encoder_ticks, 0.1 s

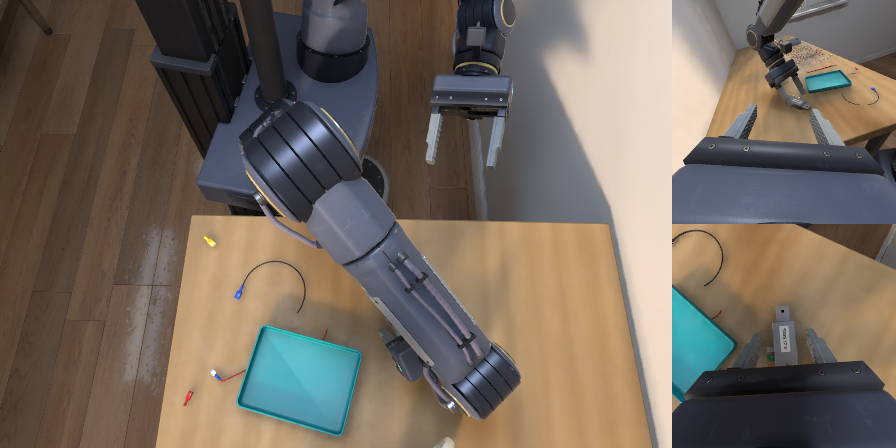R joints 35 21 -4 89 -8 87 13, 312 -429 891, -34 37 -86, 73 68 0, 63. L joints -22 31 19 115 94 32 24, 339 -200 1028, 1 -97 -26, -95 7 -29, 77. Torso joints 428. Camera 253 -595 1661, -10 37 -92, 97 22 -2
2443,2289,1999,3065,1952,3038,2200,63,1802,2402,2269,3361,3120,2413,2321,77,428

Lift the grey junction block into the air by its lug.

2443,2296,1997,3088,1945,3008,2203,55,1802,2402,2269,3361,3121,2413,2321,77,428
